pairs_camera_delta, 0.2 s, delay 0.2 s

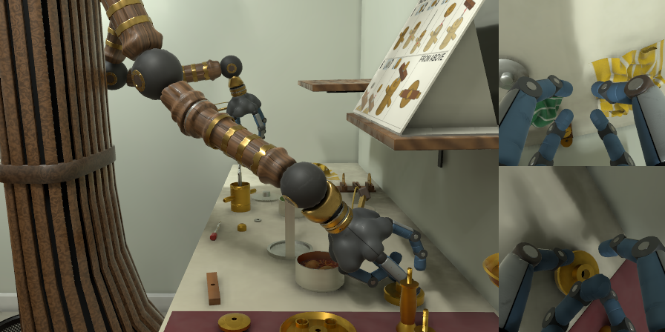R 291 220 891, 70 66 28, 20 19 -96, 41, tips 0 -29 178, 45 0 179, 2 32 180, 25 0 126. L 15 -101 1749, 29 89 34, -62 -10 78, 44, tips 0 32 179, 32 0 179, 0 -31 179, -32 0 179. Camera 1209, -2 -98 -19

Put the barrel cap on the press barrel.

R: position x=+0 y=+0 z=+0 rotation rx=+0.0 ry=+0.0 rz=+0.0 grip=+8 thumb thumb_x=+0 thumb_y=-5 thumb_z=+0 index index_x=+0 index_y=+0 index_z=+0 middle middle_x=-2 middle_y=+1 middle_z=+1 ring ring_x=+0 ring_y=+0 ring_z=+0 | L: position x=+0 y=+0 z=+0 grip=+1 thumb thumb_x=+0 thumb_y=+0 thumb_z=+0 index index_x=+0 index_y=+0 index_z=+0 middle middle_x=+0 middle_y=+0 middle_z=+0 ring ring_x=+0 ring_y=+0 ring_z=+0
